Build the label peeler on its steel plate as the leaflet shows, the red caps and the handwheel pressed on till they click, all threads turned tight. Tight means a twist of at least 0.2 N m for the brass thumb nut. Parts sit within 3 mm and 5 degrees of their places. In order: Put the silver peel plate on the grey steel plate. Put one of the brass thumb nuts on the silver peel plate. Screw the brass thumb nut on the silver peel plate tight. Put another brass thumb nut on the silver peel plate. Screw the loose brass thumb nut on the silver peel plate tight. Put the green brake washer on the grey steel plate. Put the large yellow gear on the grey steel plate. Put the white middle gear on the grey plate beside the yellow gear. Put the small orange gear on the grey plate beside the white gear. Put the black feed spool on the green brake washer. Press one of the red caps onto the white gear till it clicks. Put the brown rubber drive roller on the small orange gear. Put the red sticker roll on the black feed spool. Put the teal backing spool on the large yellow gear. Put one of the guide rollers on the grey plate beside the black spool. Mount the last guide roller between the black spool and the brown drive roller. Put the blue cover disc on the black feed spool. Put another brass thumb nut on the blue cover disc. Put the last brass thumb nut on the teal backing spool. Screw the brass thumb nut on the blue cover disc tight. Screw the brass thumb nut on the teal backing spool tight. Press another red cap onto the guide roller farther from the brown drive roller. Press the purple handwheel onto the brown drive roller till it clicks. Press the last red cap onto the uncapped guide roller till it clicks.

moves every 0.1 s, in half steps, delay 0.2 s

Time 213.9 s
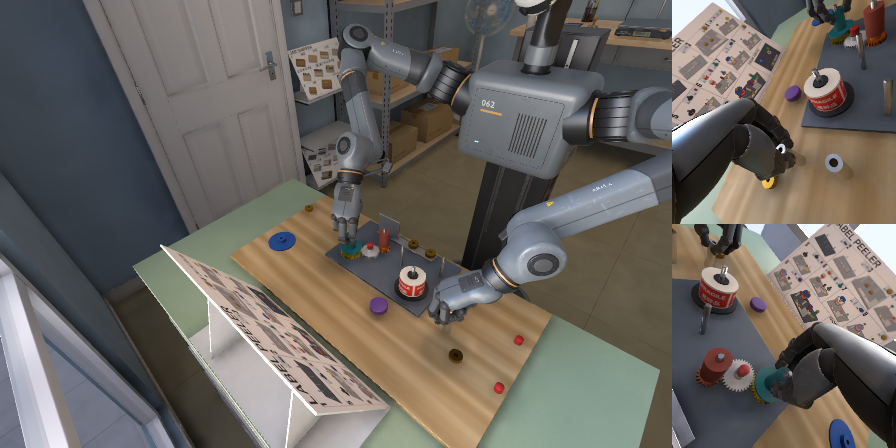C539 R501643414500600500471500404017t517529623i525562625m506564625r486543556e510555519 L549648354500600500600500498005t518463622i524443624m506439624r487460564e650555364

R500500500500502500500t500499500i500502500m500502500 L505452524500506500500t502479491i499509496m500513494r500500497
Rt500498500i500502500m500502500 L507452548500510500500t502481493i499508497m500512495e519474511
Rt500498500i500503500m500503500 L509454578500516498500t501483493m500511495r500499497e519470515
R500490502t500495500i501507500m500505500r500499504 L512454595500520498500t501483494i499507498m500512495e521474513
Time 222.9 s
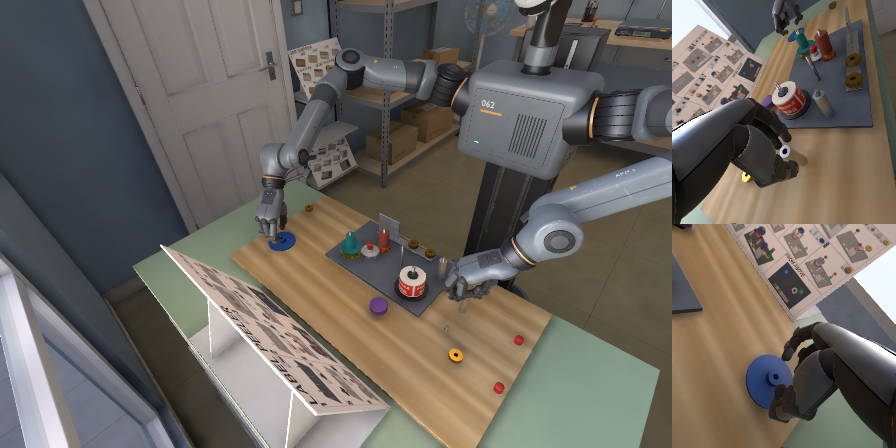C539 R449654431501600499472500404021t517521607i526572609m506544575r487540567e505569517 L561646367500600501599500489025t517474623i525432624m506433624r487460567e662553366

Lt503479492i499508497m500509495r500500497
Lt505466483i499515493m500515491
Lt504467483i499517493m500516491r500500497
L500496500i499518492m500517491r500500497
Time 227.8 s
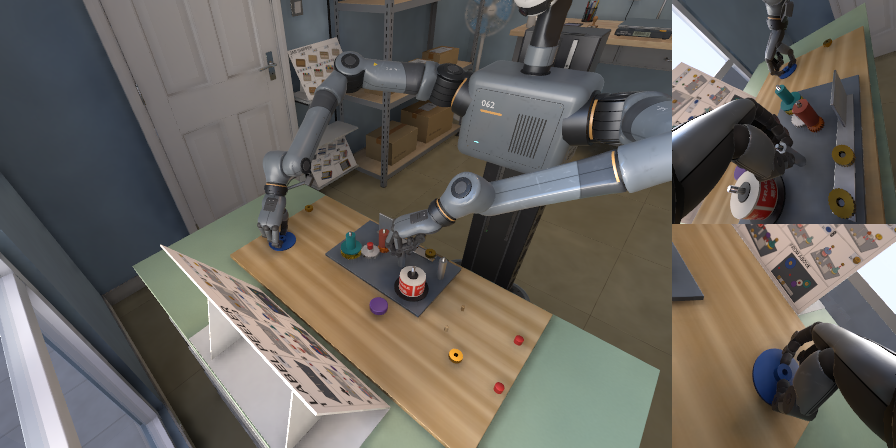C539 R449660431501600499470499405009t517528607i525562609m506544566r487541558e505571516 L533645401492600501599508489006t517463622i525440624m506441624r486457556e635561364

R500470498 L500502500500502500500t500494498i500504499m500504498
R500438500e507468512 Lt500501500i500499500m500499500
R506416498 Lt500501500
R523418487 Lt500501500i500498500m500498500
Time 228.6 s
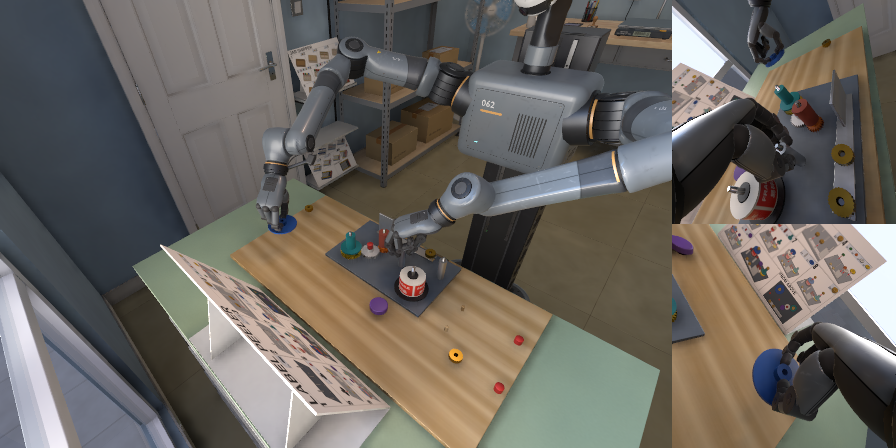C539 R454641428500600499471499404009t517528607i525562609m506544564r487542557e507562520 L533645401492600501599508488012t517466622i525437624m506438624r486457556e635561364

R593488446500494498500e507474480 L504408492t500505500i500497500m500497500r500501504
R593490446500494498500e505480476 L508432471500494498500t500510501i501492500m500492500r500503506
R593490444500494500500e504480472 L515466447500490496500t500510501m500492500r500501506
R591490443498494500500e506480468 L519502419500488496500r500501505
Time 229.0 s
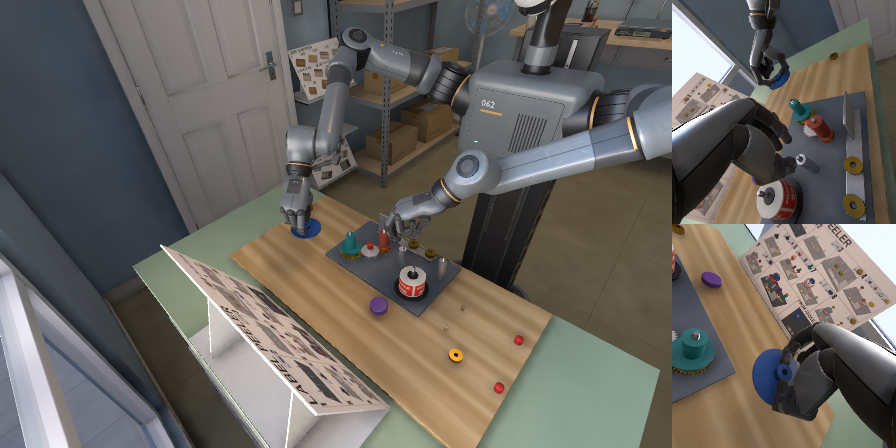C539 R473637417501600500475500403009t517528607i525562609m506544564r487542557e509556517 L533630400492600501599508489020t517470622i525434624m506434624r486457557e638547369

R591492443498494500500e506482464 L524526402500484496500r500501505
R593490444500494500500 L528536396500484496500t500502500
R593488444500494498500 L528534396500484496500
R591490447500494498500 L528534398500484496500
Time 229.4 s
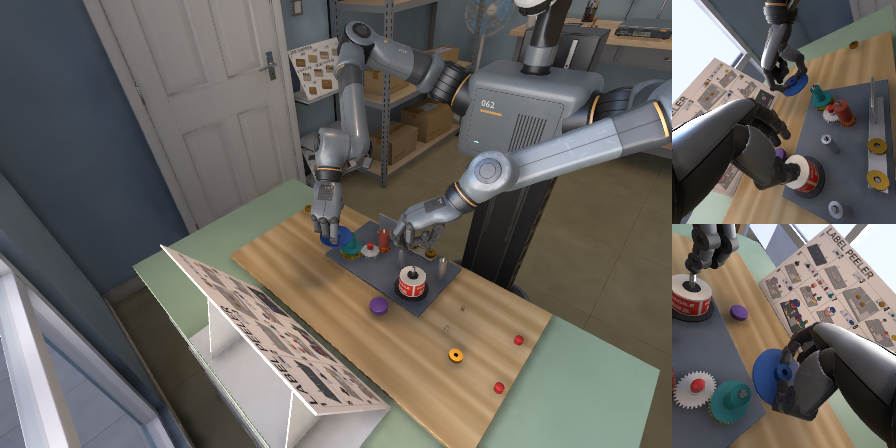C539 R492635405500600500479500402009t517528607i525562609m506544564r487542557e510551510 L537628384494600501600506498037t517479623i526426624m506426624r487459564e645544370

R591490447500494500500e509490447 L528534398500482496500
R591490447498494500500e513490443 L528536396500482496500
R591490447498494500500e515492443 L526536398498484496500e511532485
R585498449500494500500 L526540404498484496500e509538483
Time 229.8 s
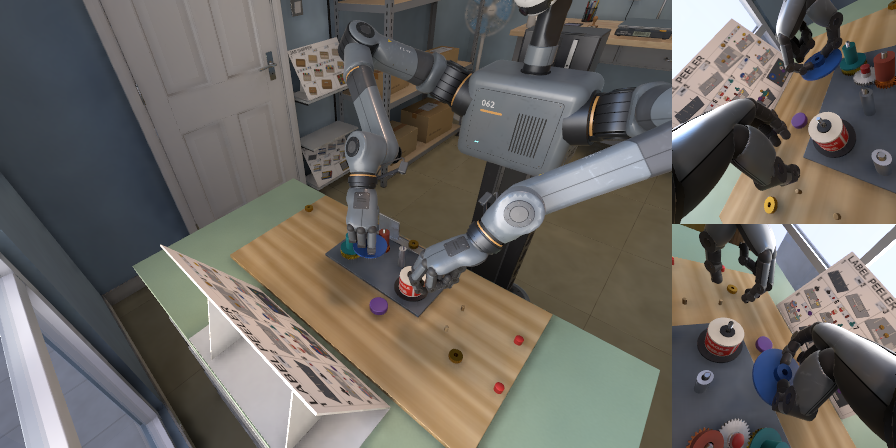C539 R512633393501600500484500401009t517528607i525562609m506544564r487542557e511549500 L543636362497600501599503511038t517480623i526426624m506426624r487460566e649548367

R573506456500494500500 L523544414500486498500e499534486
R546518473 L515544443500492498500e491524490
R521524489 L507538476
R506516498 L500520496
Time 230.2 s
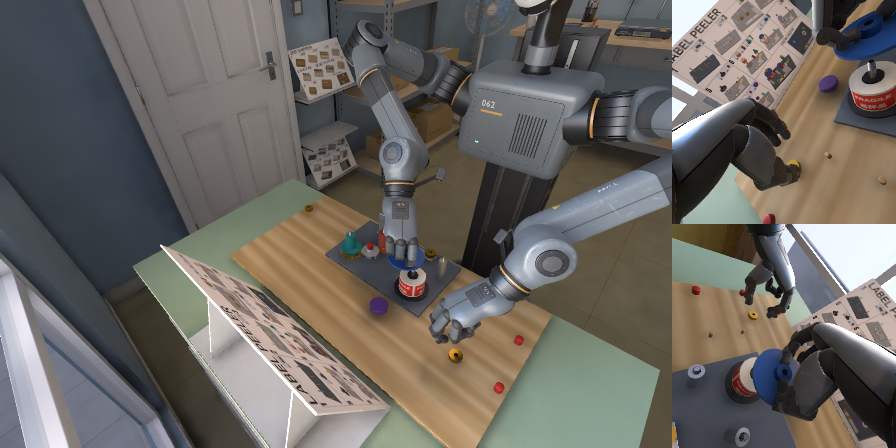C539 R531632382500600500488500401009t517528607i525562609m506544564r487542557e515548487 L549645341499600501597500522038t517481623i526426624m506426624r487460566e650555364

R500506502
L500498500
hold
hold
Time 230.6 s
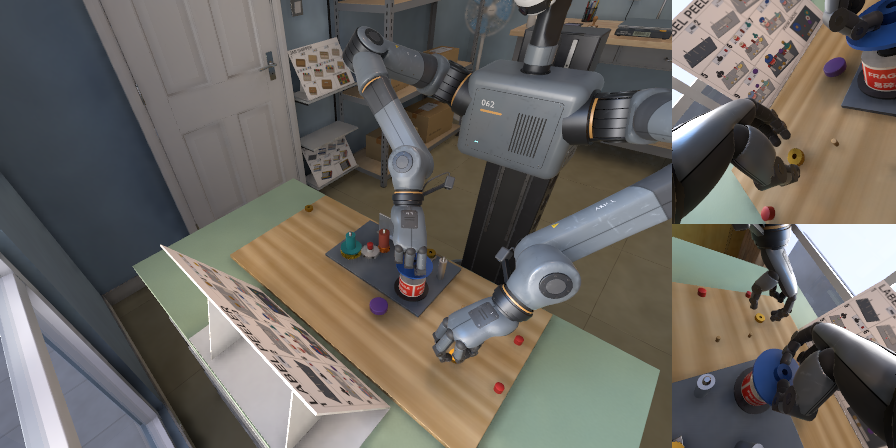C539 R533636380500600500488500401009t517528607i525562609m506544564r487542557e514551485 L550650338500600501597500523038t517481623i526426624m506426624r487460566e648558363

hold
hold
hold
hold
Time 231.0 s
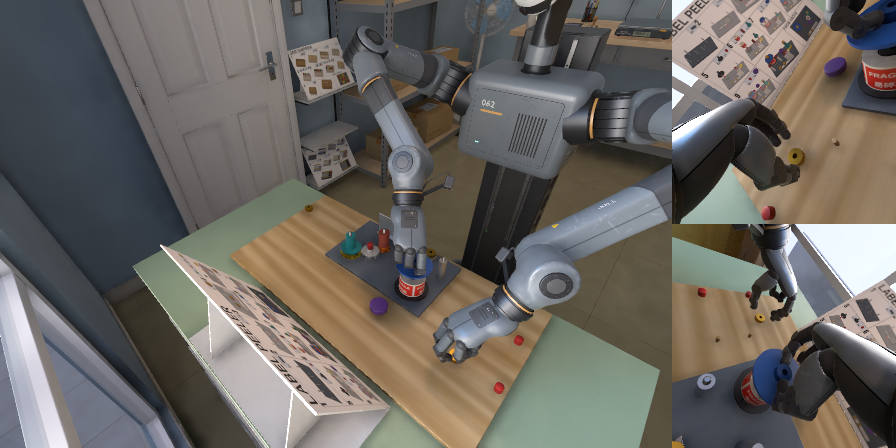C539 R533636380500600500488500401009t517528607i525562609m506544564r487542557e514551485 L550650338500600500597500523038t517481623i526426624m506426624r487460566e648558363

R500506500500500498500 L500516502500498500500
R498514502 L500532502t500498500i500501500m500502500
R498524500 L500534502t500492500i499507500m500508500
R500528500 L500526500t500488500i499510500m500511500
R500528500 L500514500i499510500m500510500
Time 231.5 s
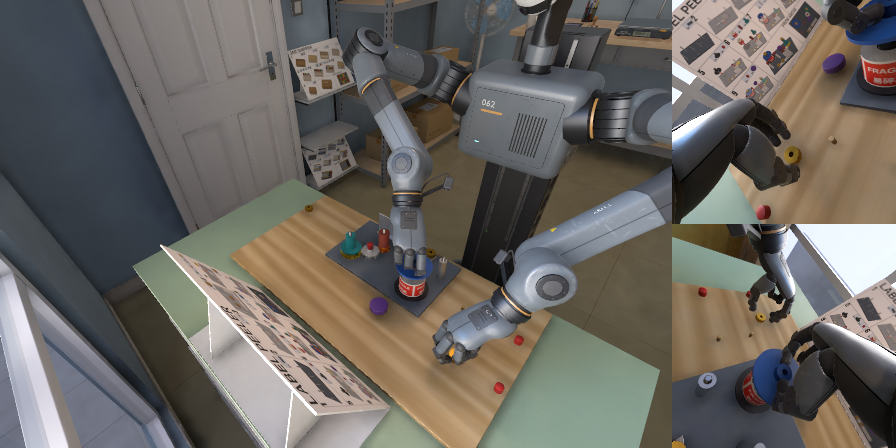C539 R533637380501600500488500401009t517528607i525562609m506544564r487542557e514552485 L550653338500600500597500524038t517480623i526426624m506426624r487460566e647559363

R500524500 Lt500497500i500503500m500505500
R500514502498500500500 L500500502t501496499i500501500m500502499
Lt502480493i499508497m500509496r500499498
Lt504467486i499515495m500515493r500500497
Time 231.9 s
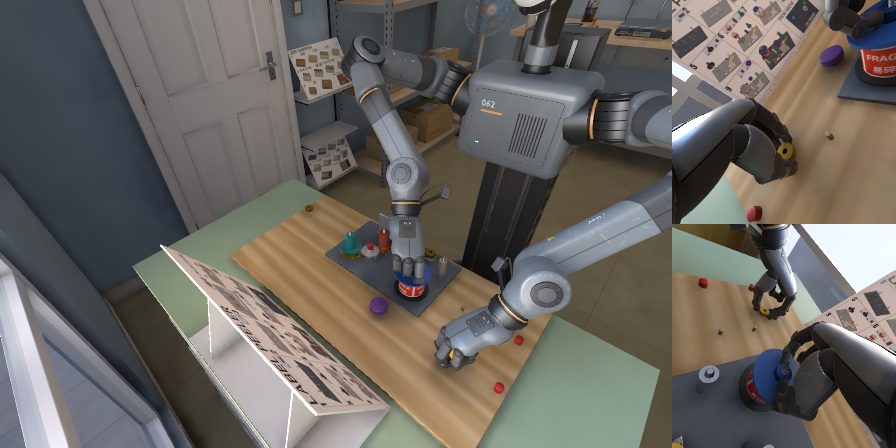C539 R533643380501600500488500401009t517528607i525562609m506544564r487542557e513556483 L550657338500600500597500524021t516472624i525434624m506435625r487460566e647561362

R500500500 Lt504467486i499516495m500516493
Li499517494m500517492r500500497
Lt504470487r500500497
Rt501503499i499496499m500501500r500501500 Lt504472489i499516495m500516493
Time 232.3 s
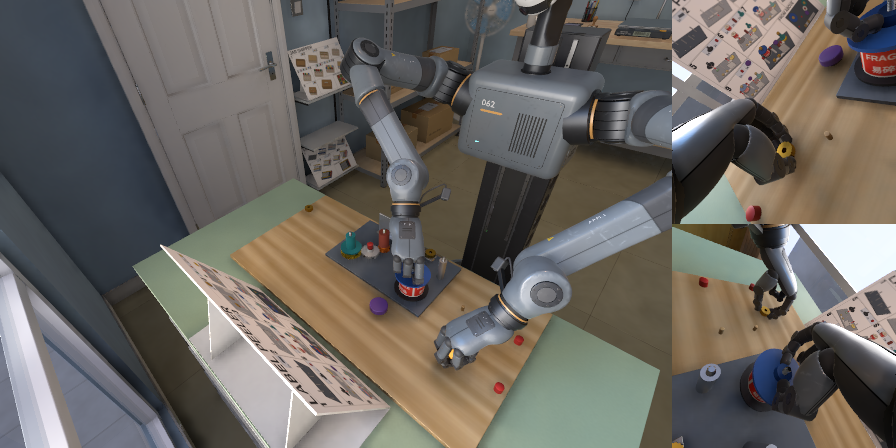C539 R533644380501600499488499401009t517528607i525562609m506544564r487542557e512557484 L550657338500600500597500524017t516469622i525435624m506436624r487460564e647561362

R500500500500502500500t501501500i500499500m500501500r500501500 Lt504474490i499514496m500515494r500500497
Rt500499500i500501500m500499500r500499500 Lt504476491i499513496m500514494
R500500500500502500500t500498500i500501500m500499500r500499500 Lt504477492i499512496m500513495r500499497
Rt500497500i500502500 Lt503479493i499511497m500512495
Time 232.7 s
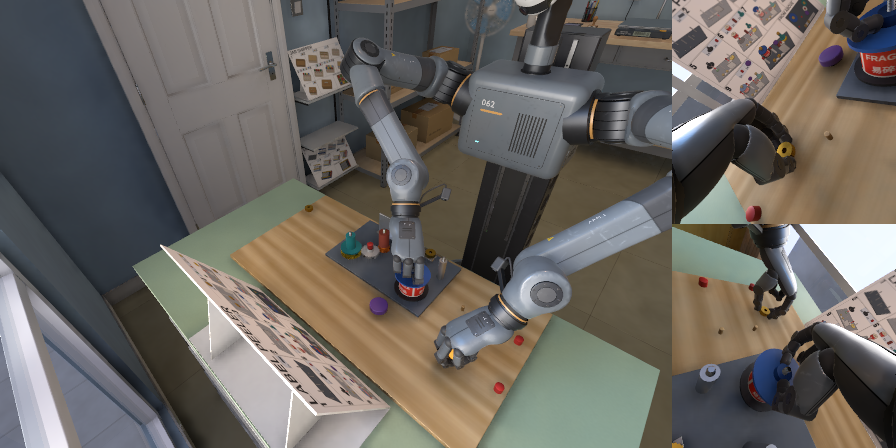C539 R533644380501600499488499401009t517528608i525563609m506545564r486543556e512557484 L550657338500600500597500524017t516469623i525435624m506436624r487460561e647561362

Rt500497500i500502499 Lt502481494m500511496r500499498
R500498500t500497500i500504500 Lt502481494i499510497m500510496r500499499
R500482500500498500500t500499500m500500501 Lt502482494i499509497r500499499
R500466502t500499500i500504500m500500503r500499503 Lr500499499
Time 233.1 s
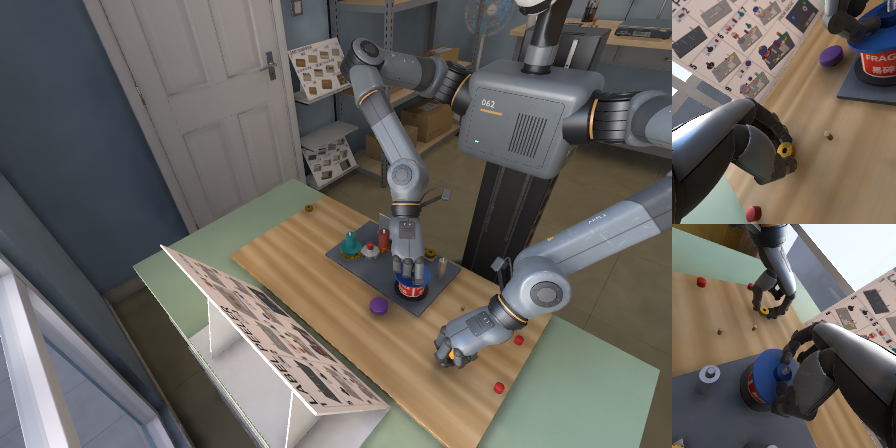C539 R533644380501600499487499401013t517525608i526565609m506544564r487542557e512557484 L550657338500600500597500524018t517470623i525435624m506436624r487459558e647561362

R494462508500498500500t500494500i501508500m500500506r500499505e509468514 Lt502481494
R487470515500496500500t501492500i501509500m500499507r500498506 L500498500t503479493i499511497m500511496
R481480521502486500500m500500506r500499506 L500484500t503477492m500512495
R476486527502474500500m500500505r500500505 L496470506
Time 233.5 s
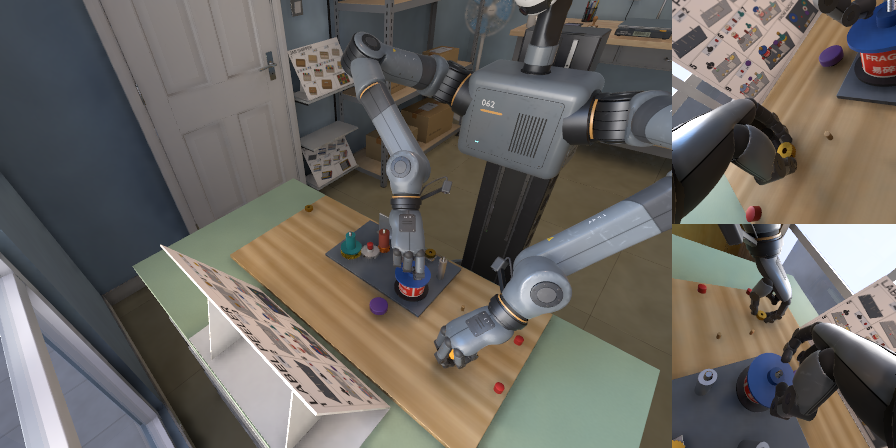C539 R533638381501600499488499401018t517523608i526570609m506544567r487541559e513553486 L550657338500600500597500524018t517470623i525435624m506436624r486457557e647562362

R468488534500468500500t500499500 L488458531500494500500
R462490540500466500500r500500502 L481454557500486500500
R459490547500466500500 L474450576500482500500t502479492m500511495
R459490547500464502500m500500501r500500501 L471452584500480500500
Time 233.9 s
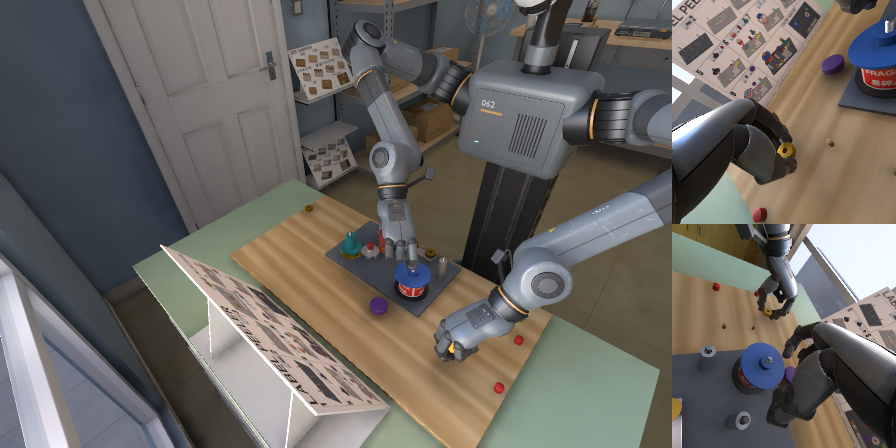C539 R528635387501600500505500400028t518516608i527577609m506543574r487540565e513548492 L549652340500600501597500526017t517470623i525435624m506436624r486457556e648559363

R459492547500464502500 L469454586500480500500t502480493
R459492547502464500500 L469456586500480500500
R457490547502464500500 L469456586500480500500e467476512
R459490547502464500500 L471456582500480500500e461472516
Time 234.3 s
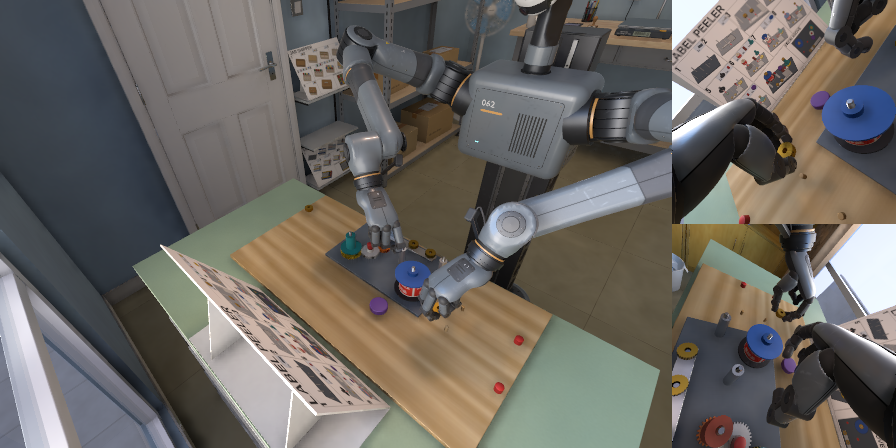C539 R519633397501600499531499405028t517516608i527577609m506543575r487540567e509554503 L543641358500600500592500540017t517470623i525435624m506436624r486457556e648557364

R459492547502464500500 L476466570500482500500e461478516
R462494542500468500500 L481480555500486500500
R472494530500476500500 L488498537
R481496519502484500500 L493510520502498500500
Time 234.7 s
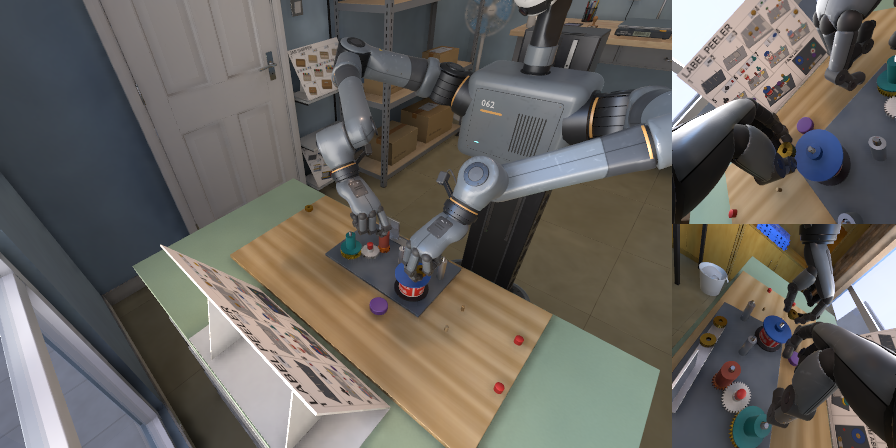C539 R510630407501600499555499416028t517516608i527577609m506543575r487540567e507561510 L537632375500600500585500553017t517470623i525435624m506437624r486457556e640552367

L498512508
hold
R500500500
hold
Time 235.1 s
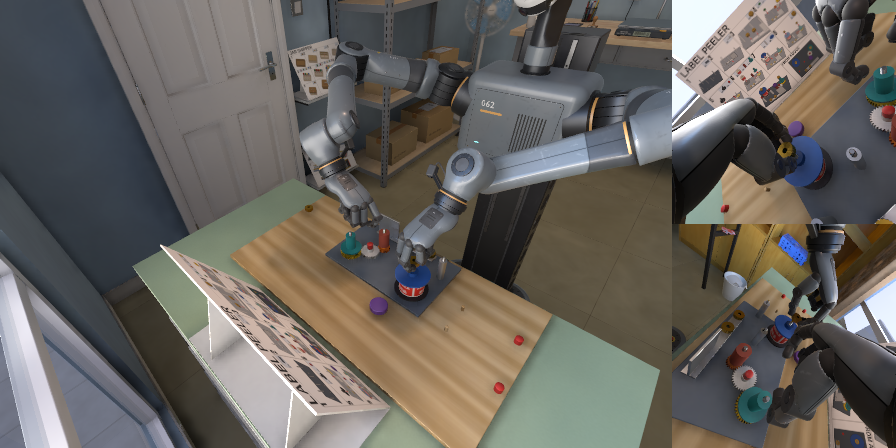C539 R505629411501600499565498424028t517516608i527577609m506543575r487540567e506563512 L535633380500600501583500556017t517470623i525435624m506437624r486457556e636552367

hold
Rt500498503i500503505m500500504
Rt499491511i501512513m500506522
Rt499481515i502523514m500529543
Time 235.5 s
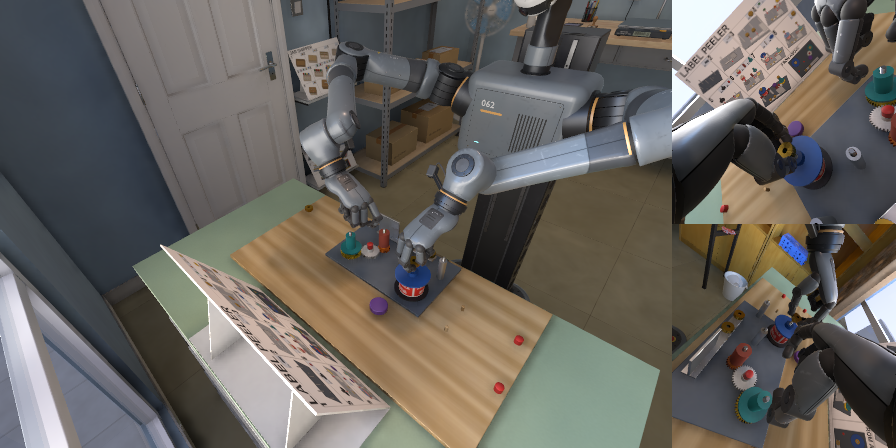C539 R505630411501600499565499424028t517516608i527577609m506543575r487540567e506563512 L535633380500600501583500556017t517470623i525435624m506437624r486457556e636552367

Rt500475511i502525509m500552544
Rm500553527
Rm500539508
Rt500496499m500520500
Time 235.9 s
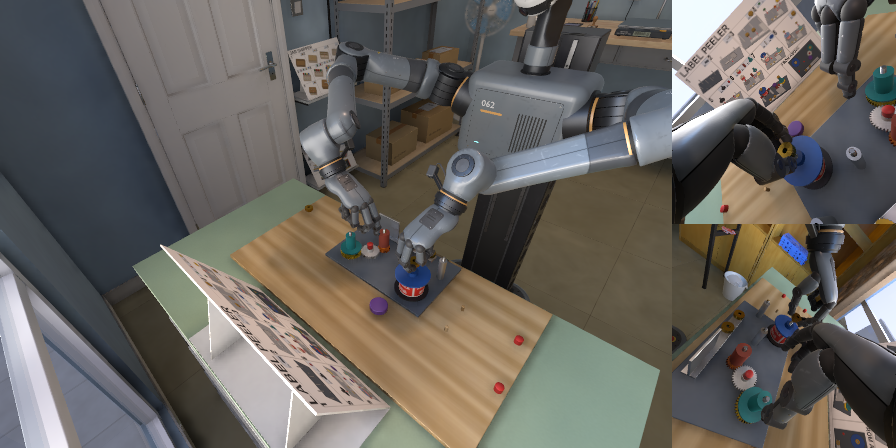C539 R505630411501600499565499424080t517494623i529603624m506578622r487540567e506563512 L535633380500600501583500556017t517470623i525435624m506437624r486457556e636552367

hold
hold
R495490510500498500500t500511502i499489502m500492500 L502502500498500504500
R487482521t500517502i498484502m500488500e503490514 L502504500496500506500
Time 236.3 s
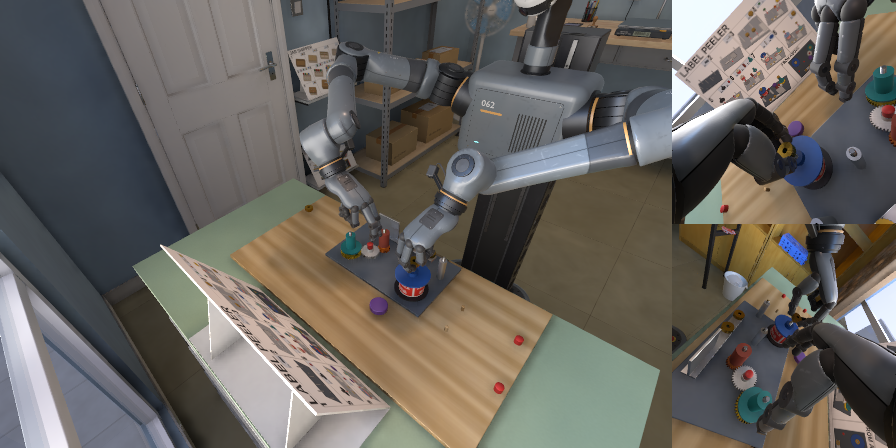C539 R505630411501600499565499424096t517488622i529606623m506607625r487540567e506563512 L535633380500600501583500556017t517470623i525435624m506437624r486457556e636552367

R480490531500496500500t500517501i499485501m500488500e503494522 L504508502496500506500
R474504540500494500500t500511500i499489500m500488500e501502524 L502510502
R471514544t500510500i499490500m500488500e502506526 L500512500
R469516544500496500500t500510500i499489500m500488500 L498512500
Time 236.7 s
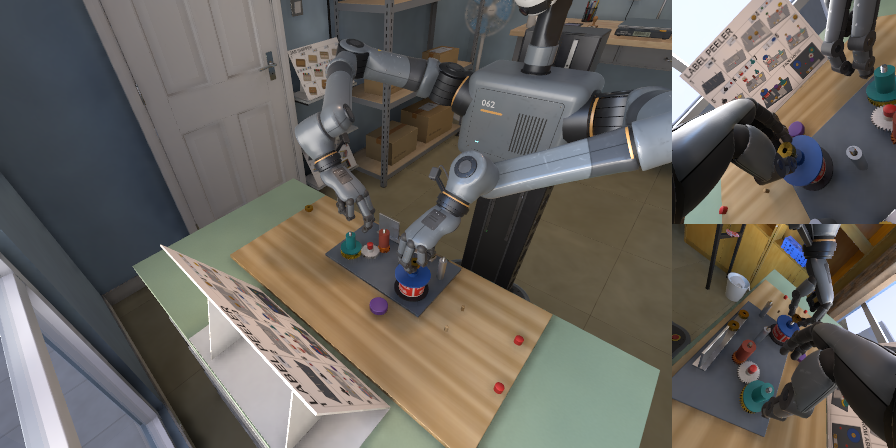C539 R502628416501600499567499426072t517504624i528590625m506595624r487540567e506562515 L535635380496600499583504556017t517470623i525435624m506437624r486457556e637553367

R471518544500494500500i499489500m500488500 L500510500
R472516542500494500500t500504500i500495500m500489500
R472516542502496500500t500503500i500495500m500495500
R471518544502496500500m500496500
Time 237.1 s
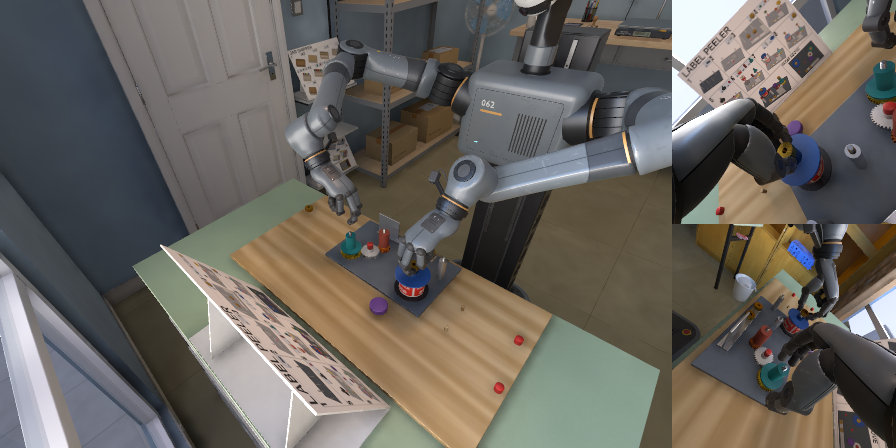C539 R496631426501600499570498428048t517514624i526578625m506581625r487540567e507564521 L535636380496600498583504556017t517470623i525435624m506437624r486457556e637555366

R471516544500494500500t500503500m500498500
R470516542500494500500t500499500m500499500
R472516542t500506499i500497499m500497499r500500499e503500512
R472516542502496500500t500502500i500500499m500499500r500499500
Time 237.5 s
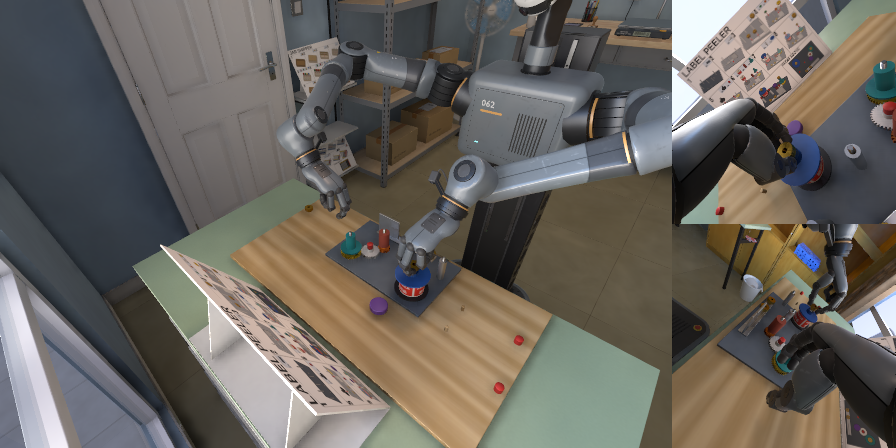C539 R489635435501600499572498431042t517517624i526574625m506575625r487540567e507566525 L535636380496600498583504556017t517470623i525435624m506437624r486457556e637555366

R472514542500494502500t500505500i500498500m500498500r500500499
R472516542500494500500t499500500i500502500m500501500r500500501
R470516542500496500500m500501500
R470518542502496500500t500499500i500501500
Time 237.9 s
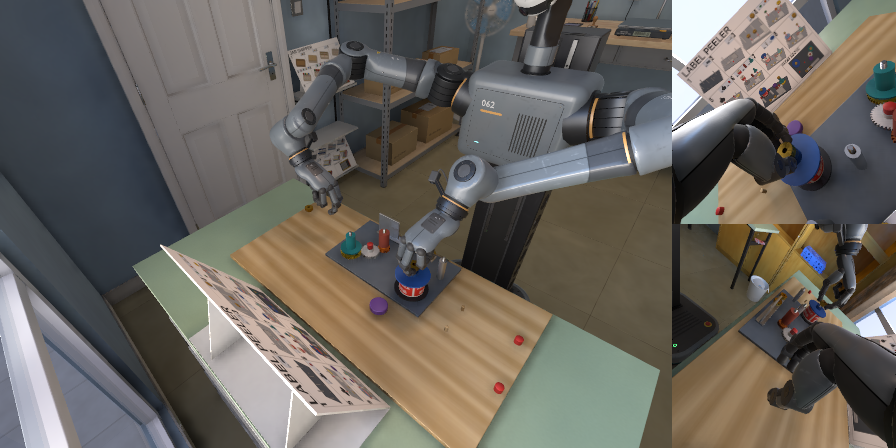C539 R483638445500600499575499434037t517520624i526573624m506573624r487540566e508566529 L535636380496600498583504556017t517470623i525435624m506437624r486457556e637555366

R470516542502496500500
R472516542500494500500
R473516544500494500500
R471516544500496500500
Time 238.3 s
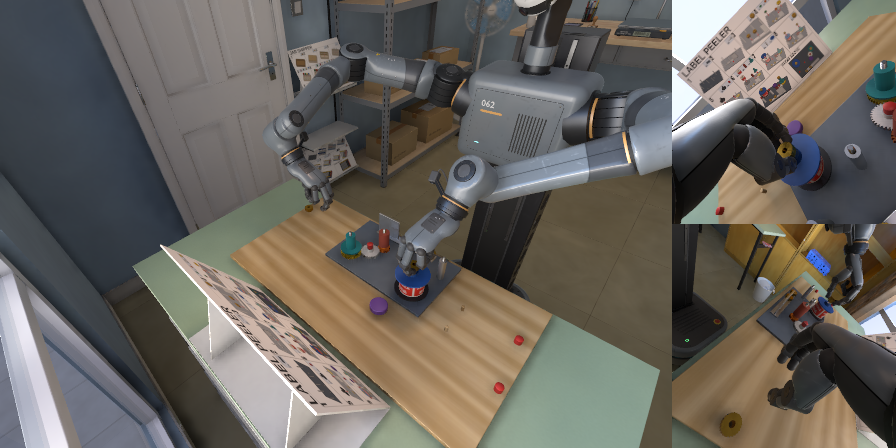C539 R477642454501600499577499436038t517519624i526574624m506574624r487540567e508568531 L535636380496600498583504556017t517470623i525435624m506437624r486457556e637555366

R470516542500496500500e500500500
R474518540502494502500
R480520529
R485522521500498500500
